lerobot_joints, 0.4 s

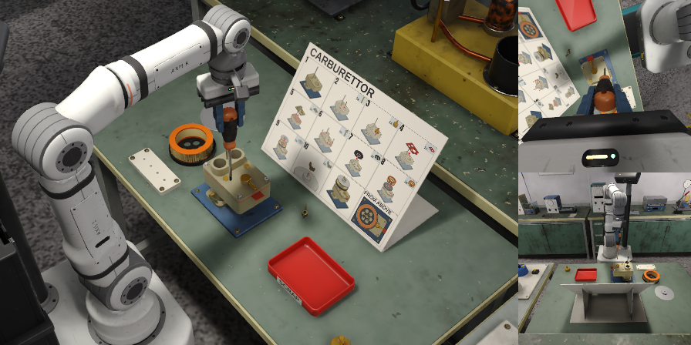R joints -10 -12 106 0 87 112, 378 58 311, -1 -1 -100, -98 21 1, 31. Torso joints 352. Base. Camera -184 -829 1292, 40 55 -73, 81 -58 0
{"j1.pos": -10.5, "j2.pos": -11.9, "j3.pos": 105.6, "j4.pos": -0.2, "j5.pos": 87.0, "j6.pos": 112.4, "grip.pos": 28, "t1.pos": 351.8, "forward.pos": 0.0, "left.pos": 0.0, "turn_left.pos": 0.0}

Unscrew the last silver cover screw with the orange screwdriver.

{"j1.pos": -7.4, "j2.pos": -12.6, "j3.pos": 108.5, "j4.pos": -0.3, "j5.pos": 84.2, "j6.pos": 160.2, "grip.pos": 0, "t1.pos": 351.8, "forward.pos": 0.1, "left.pos": 0.0, "turn_left.pos": 0.0}
